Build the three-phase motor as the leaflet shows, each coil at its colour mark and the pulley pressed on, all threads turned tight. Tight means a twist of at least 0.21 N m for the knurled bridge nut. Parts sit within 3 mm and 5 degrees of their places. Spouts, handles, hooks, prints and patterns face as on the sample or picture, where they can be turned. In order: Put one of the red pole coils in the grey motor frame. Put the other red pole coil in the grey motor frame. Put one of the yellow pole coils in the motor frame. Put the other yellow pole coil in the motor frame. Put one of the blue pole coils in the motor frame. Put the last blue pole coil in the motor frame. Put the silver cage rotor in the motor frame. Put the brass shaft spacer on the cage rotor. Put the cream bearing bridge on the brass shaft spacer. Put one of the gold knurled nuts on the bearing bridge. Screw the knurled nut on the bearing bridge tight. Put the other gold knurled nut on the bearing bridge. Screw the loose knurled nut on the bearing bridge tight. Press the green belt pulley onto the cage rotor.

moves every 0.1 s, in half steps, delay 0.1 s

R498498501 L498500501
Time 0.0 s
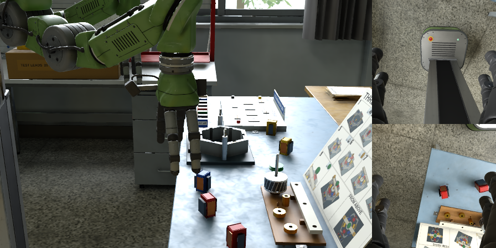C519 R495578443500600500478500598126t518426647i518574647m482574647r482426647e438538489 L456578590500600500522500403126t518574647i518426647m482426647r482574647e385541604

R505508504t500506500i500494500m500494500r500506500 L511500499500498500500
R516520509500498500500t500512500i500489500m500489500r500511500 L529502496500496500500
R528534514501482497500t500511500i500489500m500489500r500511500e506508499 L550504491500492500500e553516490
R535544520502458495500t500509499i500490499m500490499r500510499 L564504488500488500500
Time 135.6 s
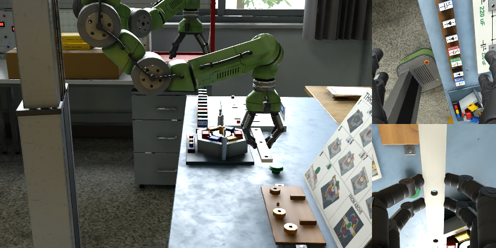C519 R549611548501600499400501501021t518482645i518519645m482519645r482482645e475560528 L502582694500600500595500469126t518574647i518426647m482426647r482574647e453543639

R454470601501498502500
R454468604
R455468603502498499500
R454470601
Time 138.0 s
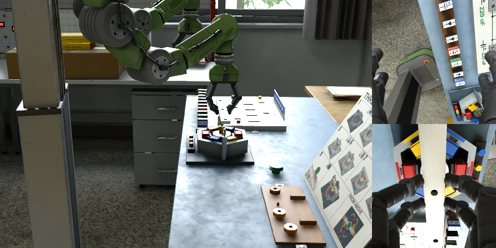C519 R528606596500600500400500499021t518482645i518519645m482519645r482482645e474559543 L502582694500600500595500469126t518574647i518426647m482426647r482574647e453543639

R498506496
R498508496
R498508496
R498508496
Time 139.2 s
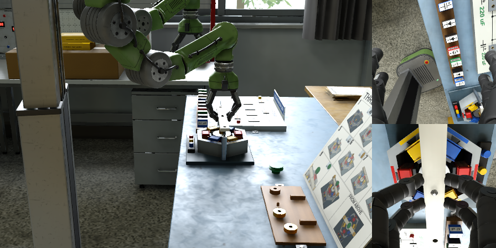C519 R528612596500600499400500500021t519482645i518519645m482519645r482482645e474561542 L502582694500600500595500469126t518574647i518426647m482426647r482574647e453543639

R499508498i499458474m499459476r499541476
R499508498i499458473m499459475r499541475
R499508498i499458473m499459475r499541475
R498508496i499458473m499459475r499541475
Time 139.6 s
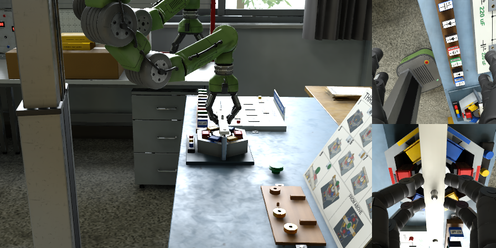C519 R528615596500600499400500500021t519482645i518519645m482519645r482482645e474562542 L502582694500600500595500469126t518574647i518426647m482426647r482574647e453543639

R496508497i499458474m499459476r499541476
R499508498i499458474m499459476r499541476
R499508498i499458473m499459475r499541475
hold
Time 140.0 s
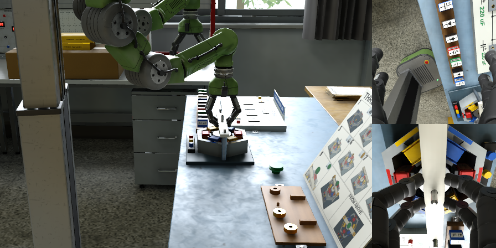C519 R528617596500600499400500500021t519482645i518519645m482519645r482482645e473562542 L502582694500600500595500469126t518574647i518426647m482426647r482574647e453543639

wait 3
Rt500516494i499476490m499477491r499523491
Rt500501500i500499500m500499500r500501500
R499498498t500499500i500501500m500501500r500499500
R499496498t500499500i500501500m500501500r500499500
R499490498t500499500i500501500m500501500r500499500
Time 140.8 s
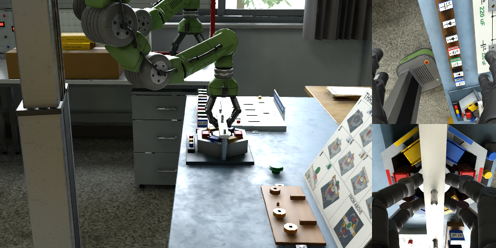C519 R528617596500600500400500500026t519480646i518521646m482521646r482479646e473562542 L502582694500600500595500469126t518574647i518426647m482426647r482574647e454543639

R498480496t500498500i500502500m500502500r500499500
R498464488500498500500t500493500i500506500m500506500r500494500
R502454474500492500500r500493500
R507458444500478500500t499495500
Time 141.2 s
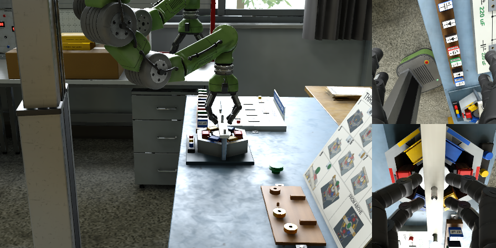C519 R528611594500600500400500498034t519475646i518525646m482525646r482476646e473561541 L502582694500600500595500469126t518574647i518426647m482426647r482574647e453543639

R514468416500466500500m500502501
R525480398500464500500m500502501r500499501
R535492391498464501500t500500501
R544502391498464501500
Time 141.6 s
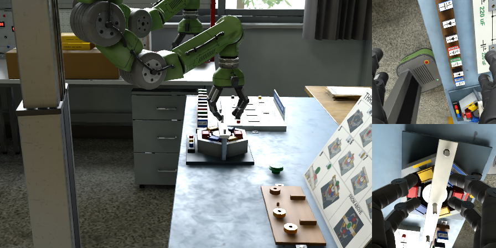C519 R533605576501600501403501475040t518472646i518528646m482528647r482472646e470559533 L502582694500600500595500469126t518574647i518426647m482426647r482574647e454543639

R546508391498464501500i500501501
R544514392499466498500
R539520391499466498500
R534522389497466499500
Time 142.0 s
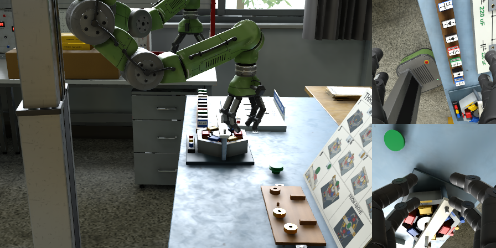C519 R542607553500600501413500450041t518472647i518529647m482528647r482472647e470559528 L502582694500600500595500469126t518574647i518426647m482426647r482574647e454543639

R531522388497466499500
R526524387499464498500
R519524388499464498500
R514524386497464499500
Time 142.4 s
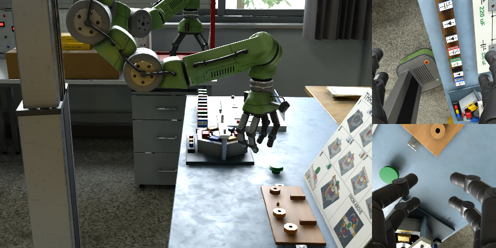C519 R549612529500600501429500429041t518472647i518529647m482528647r482472647e473558523 L502582694500600500595500469126t518574647i518426647m482426647r482574647e453543639

R511524385497464499500
R508524387499462498500
R505524386499462498500
R503524387497464499500
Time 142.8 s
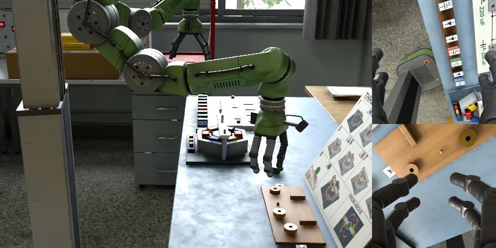C519 R551618504500600501452501412041t518472647i518529647m482528647r482472647e476558518 L502582694500600500595500469126t518574647i518426647m482426647r482574647e453543639

R503522392497464499500
R502520402497468499500
R501516418499472498500
R502512436499480498500
